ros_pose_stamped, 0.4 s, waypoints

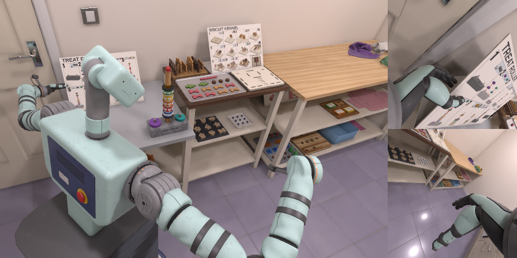R 430 -498 268, 0 0 -100, 100 0 0, 81, tips 13 -10 103, 18 89 104, 3 90 105. L 346 762 133, 87 -49 0, -42 -76 50, 32, tips 13 -17 104, 20 -62 105, 6 -62 105. Base. Camera -212 -526 942, 62 43 -65, 62 -78 8
right_pose: {position: {x: 0.4299, y: -0.4978, z: 0.2681}, orientation: {x: -0.707, y: -0.707, z: 0.000, w: 0.001}}
right_gripper: {position: 0.0806}
right_thumb: {thumb_x: 0.0126, thumb_y: -0.0104, thumb_z: 0.1033}
right_index: {index_x: 0.0178, index_y: 0.0890, index_z: 0.1043}
right_middle: {middle_x: 0.0034, middle_y: 0.0896, middle_z: 0.1053}
left_pose: {position: {x: 0.3455, y: 0.7621, z: 0.1334}, orientation: {x: 0.708, y: 0.004, z: 0.614, w: 0.347}}
left_gripper: {position: 0.0318}
left_thumb: {thumb_x: 0.0130, thumb_y: -0.0174, thumb_z: 0.1040}
left_index: {index_x: 0.0199, index_y: -0.0617, index_z: 0.1052}
left_middle: {middle_x: 0.0056, middle_y: -0.0618, middle_z: 0.1049}
base: {forward: 0.0000, left: 0.0000, turn_left: 0.000}

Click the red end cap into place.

right_pose: {position: {x: 0.4298, y: -0.4977, z: 0.2681}, orientation: {x: -0.707, y: -0.707, z: 0.000, w: 0.001}}
right_thumb: {thumb_x: 0.0126, thumb_y: -0.0103, thumb_z: 0.1033}
left_pose: {position: {x: 0.3534, y: 0.7576, z: 0.1328}, orientation: {x: 0.708, y: 0.004, z: 0.615, w: 0.348}}
left_gripper: {position: 0.0271}
left_thumb: {thumb_x: 0.0130, thumb_y: -0.0214, thumb_z: 0.1040}
left_index: {index_x: 0.0199, index_y: -0.0567, index_z: 0.1052}
left_middle: {middle_x: 0.0056, middle_y: -0.0578, middle_z: 0.1049}
